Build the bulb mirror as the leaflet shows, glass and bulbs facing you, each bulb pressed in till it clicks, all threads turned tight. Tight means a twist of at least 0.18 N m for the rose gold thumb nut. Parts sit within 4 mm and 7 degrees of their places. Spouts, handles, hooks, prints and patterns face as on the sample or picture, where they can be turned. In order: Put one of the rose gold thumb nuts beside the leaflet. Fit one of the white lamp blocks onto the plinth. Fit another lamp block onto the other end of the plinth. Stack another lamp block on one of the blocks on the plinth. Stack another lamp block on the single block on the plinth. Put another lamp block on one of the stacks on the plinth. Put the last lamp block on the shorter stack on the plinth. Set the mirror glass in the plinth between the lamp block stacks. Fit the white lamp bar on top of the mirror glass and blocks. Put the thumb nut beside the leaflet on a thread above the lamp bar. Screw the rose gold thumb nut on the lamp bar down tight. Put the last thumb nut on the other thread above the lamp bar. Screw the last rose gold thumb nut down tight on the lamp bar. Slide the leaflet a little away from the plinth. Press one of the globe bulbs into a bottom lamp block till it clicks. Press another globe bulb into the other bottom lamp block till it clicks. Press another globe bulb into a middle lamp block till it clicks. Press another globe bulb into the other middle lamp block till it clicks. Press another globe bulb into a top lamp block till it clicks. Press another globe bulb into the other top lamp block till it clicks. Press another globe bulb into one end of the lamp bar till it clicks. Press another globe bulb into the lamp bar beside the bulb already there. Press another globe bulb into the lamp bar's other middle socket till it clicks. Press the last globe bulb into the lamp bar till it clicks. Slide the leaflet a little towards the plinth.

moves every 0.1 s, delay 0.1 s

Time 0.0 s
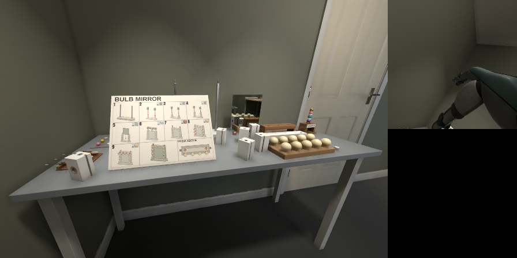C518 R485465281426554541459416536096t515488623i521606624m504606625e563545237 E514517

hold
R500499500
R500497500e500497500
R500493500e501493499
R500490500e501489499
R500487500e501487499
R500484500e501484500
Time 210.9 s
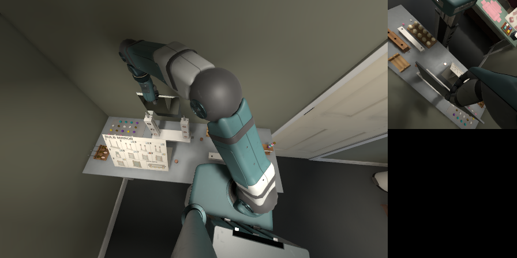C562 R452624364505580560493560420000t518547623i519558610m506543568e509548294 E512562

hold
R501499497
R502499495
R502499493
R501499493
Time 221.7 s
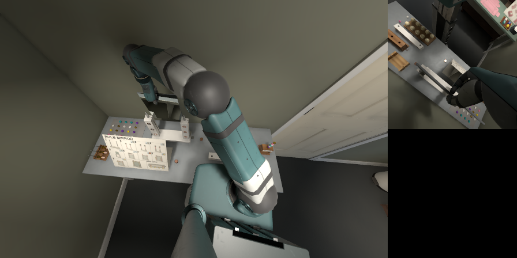C562 R451630370508580559489560421000t514546623i519557610m506543568e506554299 E512562

R500485500
R500487499
R500489499
hold
R501497499
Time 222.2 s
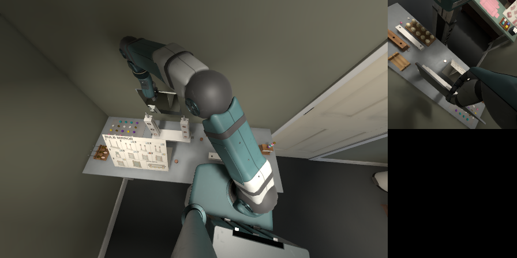C562 R451624370508580560489560421000t515546623i519558610m506543568e507553298 E512562

hold
hold
hold
hold
hold
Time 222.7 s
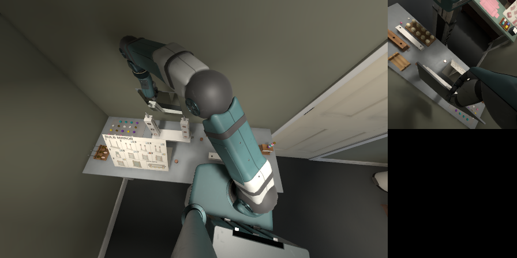C562 R451624370508580560489560421000t516546623i519558610m506543568e507553298 E512562

R499498497500500499500
R498498495499500499500
R497499493499499499500
R496499491499499499500
R496499491499499498500
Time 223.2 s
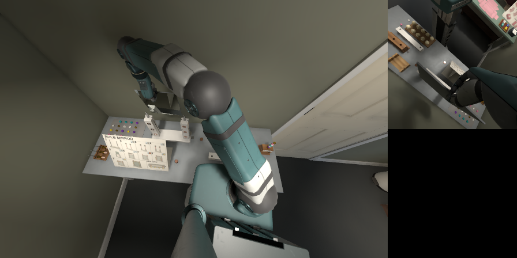C562 R450624368509581559491559420000t516546623i519558610m506543568e506553298 E512562

R497499491498499498500
R497499491498498498500
R496499491
R496499492499499499500
R497499493499499499500
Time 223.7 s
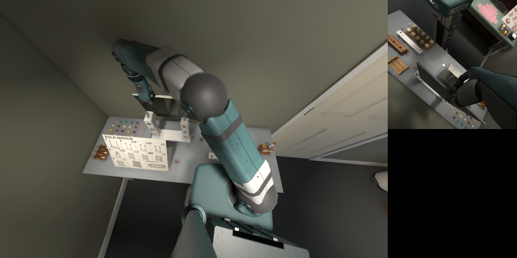C562 R447625364510582556495557418000t516546623i519558610m506543568e504554297 E512562

hold
hold
R501498499
hold
hold
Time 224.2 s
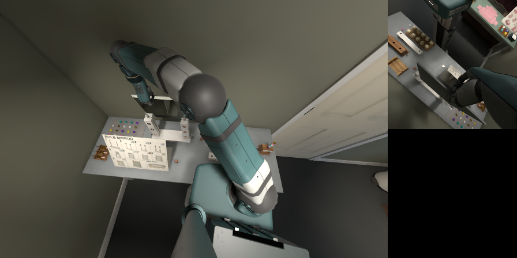C562 R447625363510582556496557418000t516546623i519558610m506543568e504554297 E512562

hold
hold
R502499499
R503500499
R504501500
